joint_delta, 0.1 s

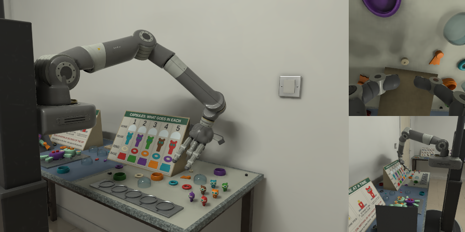R joints -3 68 -41 85 33 82 82, 578 -168 58, -16 32 -94, -96 -28 7, 23, tips 0 -24 158, 30 125 157, 0 22 160, -30 125 157. Torso joints 855. Base. Camera -376 -929 441, 73 67 -15, 67 -74 1

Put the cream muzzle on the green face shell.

R501504501498503498500499t500500500i500500500m500500500r500499500 B500500500
